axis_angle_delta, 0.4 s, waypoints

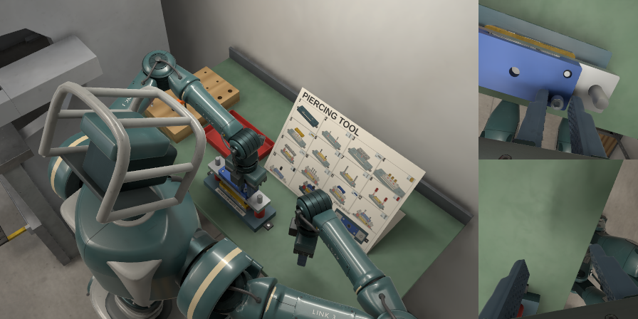R 302 -250 152, 0 0 -100, -92 -40 0, 66. L 350 -11 130, 1 0 -100, -1 -100 0, 23. Base. Camera -148 -455 1160, 44 41 -80, 66 -75 -2

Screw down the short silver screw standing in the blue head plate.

right position: 0.0 0.0 0.0
left position: 0.0 0.1 0.0; rotation: 0.00 0.00 1.00 50.4
base: 0.0 0.0 0.0
